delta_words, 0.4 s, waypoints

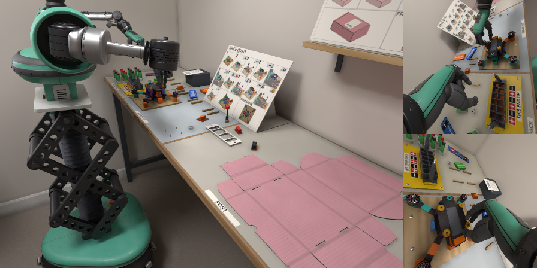R -201 401 1295, 0 100 0, 24 0 97, 20, tips 14 29 124, 24 64 125, 6 65 125, -10 40 65, -21 39 59. L -361 309 1522, 1 100 0, -92 1 39, 21, tips 15 -22 125, 15 -72 125, 6 -44 75, -10 -40 66, -21 -39 60. Base. Camera 494, 0 47 88, 100 1 0

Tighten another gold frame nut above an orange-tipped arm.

R up 1 ccw 22 open 2t501499500m500500500r500500500l500500500 L right 0 tipaway 0 open 1t500500500i500500500m500500501r500500501l500500500 B500500500
